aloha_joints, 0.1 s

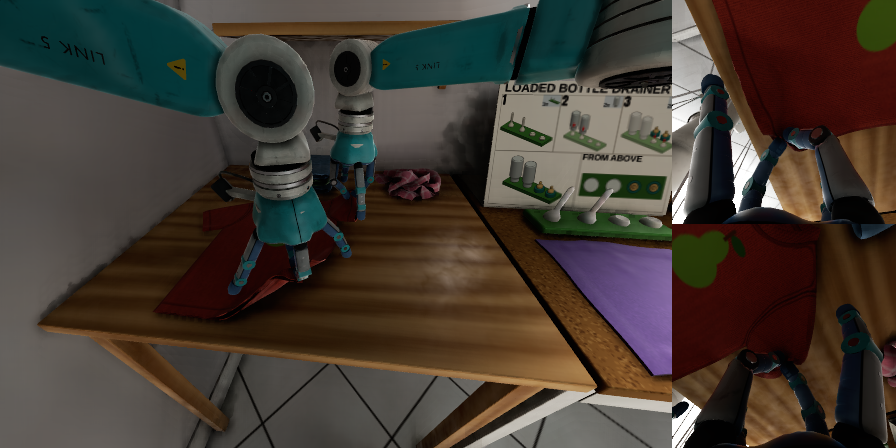R joints 69 24 -67 60 -107 83 -42, 554 -129 845, 0 1 -100, -2 -100 -1, 0, tips 0 -8 121, 75 0 122, 0 4 119, -75 0 122. L joints 81 18 -91 91 -100 72 104, 379 -7 839, 0 0 -100, 97 23 0, 0, tips 0 8 121, 82 0 119, 0 -5 119, -75 0 122. Torso joints 469. Base. Head -11 37. Camera 162 -17 1076, 78 -16 -61, -20 -98 0
[1.422, 0.312, -1.580, 1.585, -1.742, 1.259, 1.812, 0.00, 0.000, 0.008, 0.121, 0.082, 0.000, 0.119, 0.000, -0.005, 0.119, -0.075, 0.000, 0.122, 1.212, 0.427, -1.168, 1.047, -1.862, 1.442, -0.725, 0.00, 0.000, -0.008, 0.121, 0.075, 0.000, 0.122, 0.000, 0.004, 0.119, -0.075, 0.000, 0.122, 0.469, 0.000, 0.000, 0.000, -0.200, 0.649]

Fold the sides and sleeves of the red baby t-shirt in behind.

[1.424, 0.312, -1.578, 1.586, -1.739, 1.262, 1.813, 0.00, 0.000, -0.014, 0.104, 0.085, 0.000, 0.118, 0.000, 0.022, 0.096, -0.075, 0.000, 0.122, 1.214, 0.427, -1.167, 1.048, -1.861, 1.445, -0.724, 0.00, 0.000, 0.014, 0.105, 0.076, 0.000, 0.122, 0.000, -0.022, 0.096, -0.076, 0.000, 0.122, 0.469, 0.000, 0.000, 0.000, -0.200, 0.649]
